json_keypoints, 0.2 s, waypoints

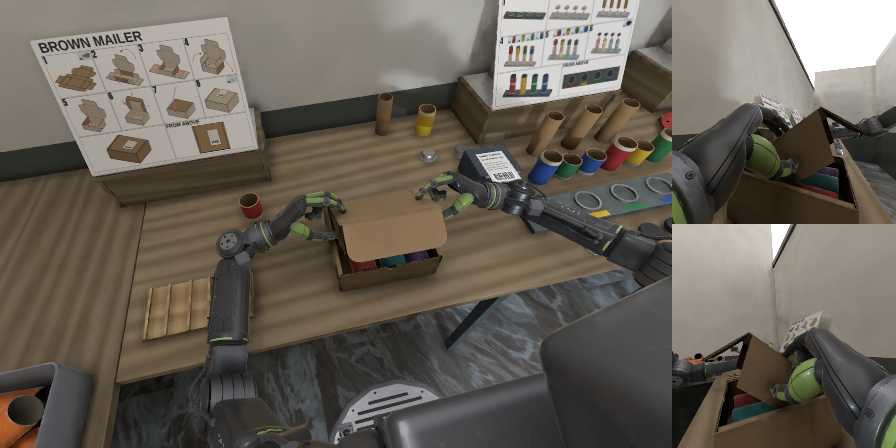R 469 -99 142, -21 93 -31, 55 38 74, 27, tips 14 18 124, 15 77 125, 6 44 74, -10 40 66, -21 39 60. L 477 103 140, -24 -92 -31, -54 39 -75, 43, tips 14 -18 124, 23 -76 125, 6 -76 125, -10 -40 66, -21 -39 60. Base. Camera 82 173 686, 58 -10 -81, -21 -98 -3
{"right": {"points": [494.0, -210.3, 179.2, 455.4, -108.2, 124.0, 481.7, -90.3, 159.2], "thumb": [13.9, 17.9, 124.4], "index": [14.7, 77.0, 125.4], "middle": [6.0, 43.7, 74.2], "ring": [-9.8, 40.4, 66.4], "little": [-21.5, 39.1, 59.9]}, "left": {"points": [505.5, 213.1, 177.0, 459.8, 115.0, 116.2, 493.7, 90.2, 163.6], "thumb": [14.1, -18.1, 124.3], "index": [23.5, -76.4, 125.2], "middle": [6.1, -76.4, 125.1], "ring": [-10.0, -40.5, 66.1], "little": [-21.0, -39.1, 59.8]}, "base": [0.0, 0.0, 0.000]}

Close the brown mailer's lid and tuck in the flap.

{"right": {"points": [486.3, -209.7, 171.3, 452.8, -107.2, 113.6, 475.8, -89.5, 151.0], "thumb": [14.9, 16.9, 124.4], "index": [14.8, 75.9, 126.1], "middle": [6.0, 43.7, 73.7], "ring": [-9.8, 40.4, 66.6], "little": [-21.4, 39.1, 60.2]}, "left": {"points": [497.1, 212.7, 168.9, 457.1, 114.6, 104.2, 486.7, 89.8, 154.9], "thumb": [14.2, -17.7, 125.1], "index": [23.5, -76.2, 125.2], "middle": [6.1, -76.6, 125.1], "ring": [-10.0, -40.6, 66.0], "little": [-20.7, -39.2, 59.9]}, "base": [0.0, -0.1, 0.000]}
